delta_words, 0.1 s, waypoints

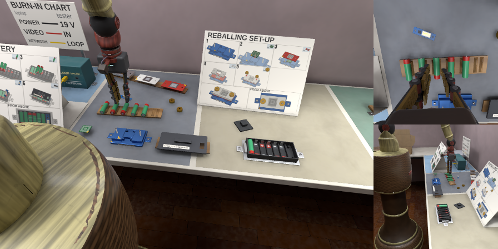R -245 494 673, -1 100 0, 100 1 -9, 26. Base. Camera 569, 1 69 73, 100 -2 0

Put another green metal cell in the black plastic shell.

R right 1 tipaway 0 close 1 B500500500
